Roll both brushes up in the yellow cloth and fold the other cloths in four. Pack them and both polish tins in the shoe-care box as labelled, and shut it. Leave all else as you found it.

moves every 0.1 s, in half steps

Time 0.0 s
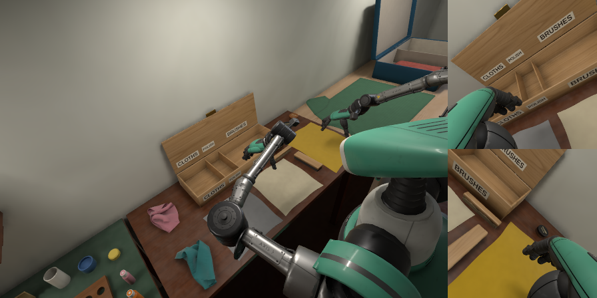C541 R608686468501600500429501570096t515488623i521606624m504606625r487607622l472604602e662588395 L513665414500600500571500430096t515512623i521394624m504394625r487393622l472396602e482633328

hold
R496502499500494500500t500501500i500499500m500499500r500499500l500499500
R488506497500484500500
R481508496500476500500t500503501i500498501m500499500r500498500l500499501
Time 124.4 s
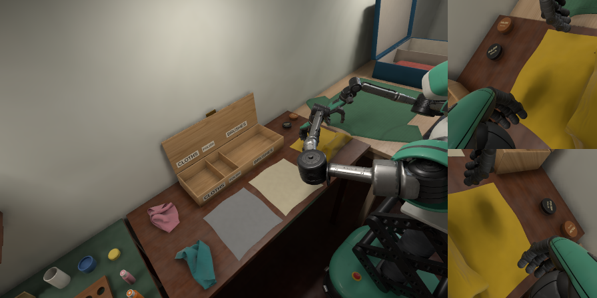C541 R626702508523597489413526542049t515515624i521579625m504579625r488580622l472582609e713672480 L585701475506597475520474406050t514486624i521421625m504421625r487421622l472418609e554652385

R494506509501506504500i500499500m500499500r500499500l500499500 L494506509506494501500i499500500m501500500r501500500
R489510514503508507500t500498500i500502500m500502500r500502500l500501500 L488512516508492502500t501501500i500499500m500499500r500498500l500499500
R486512517504510509500t501500500i500501500m501500500r500500499 L485514521508490502500r500499500
R483514521506512510500t500498500i500503500m500503500r500503500l500503500 L484516527509488504500t500502500i500498500m500498500r500498500l500498500
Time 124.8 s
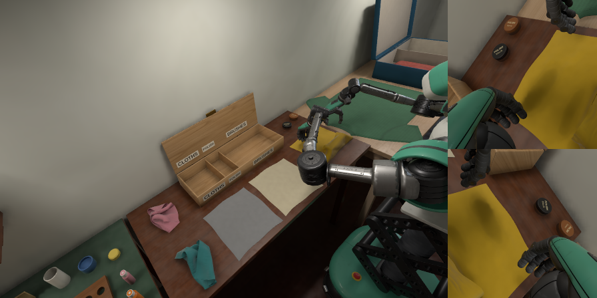C541 R624703511519598489414522547051t515514625i521580625m504580625r488580622l472582609e712673479 L582703478506598479525478406051t515486624i521420625m504420625r487419622l472417609e554653386

R482514525508512510500t500499500i500501500m500501500r500501500l500501500 L481516529511486505500t500501500i500499500m500499500r500499500l500500499
R482516527508512510500t500497500i500502500m500502500r500503500l501502500 L479516528511486505500t500503500i500498500m500498500r500498500l500498500
R480518524506514512500t500499500i499500500m500501500r500500499l501500500 L479518528513486505500t500501500i500499500m500499500r500499500l500499500
R480520524506514512500t500498500i500502500m500502500r500502500l500502500 L481520529513488505500t500502500i500497500m500498500r500498500l500497500
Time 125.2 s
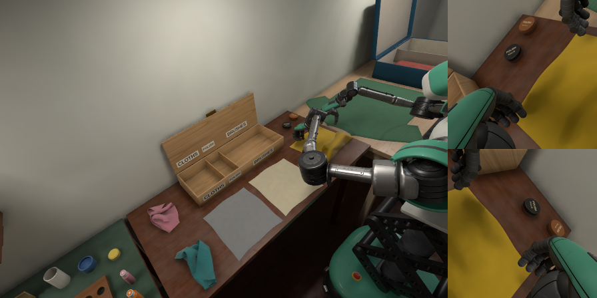C541 R620706515512599492417514554054t515512625i521581625m504581625r487582622l472584609e711675478 L579706483505599486534485407054t515488624i521419625m504418625r488418622l472416609e556655387

R482518525508514510500t500499500i500501500m500501500r500500501l500501500 L481522529511488505500t500501500i500499500m500499500r500499500l501500500
R483518523508512508500t500498500i500502500m500502500r500502500l500502500 L482520527511488505500t500502500i500498500m500498500r500498500l500498500
R486520517506510508500t500499500i500501500m500501500r500501500l501500500 L484520523509488504500t500501500i501500500m500499500r500499500l501500500
R487520513506508508500t500498500i500502500m500502500r500502500l500501500 L488520518509490504500t500502500i500499500m500499500r500499500l500499500
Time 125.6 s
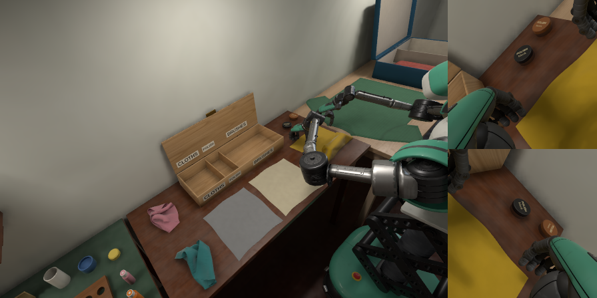C541 R615711521504600496422506563058t515510625i521583625m504583625r487584622l473586609e710677477 L574710490502600495543495410058t515490624i521417625m504417625r487416622l472414609e558657389

R491520510505506505500m500501500r500501500 L491520512507494504500t500501500i500499500m500499500r500499500l500499500
R494520507503506505500 L494520507506496501500e503504503
R497522503503504503500 L497520505504496501500
R498524502 L499522504
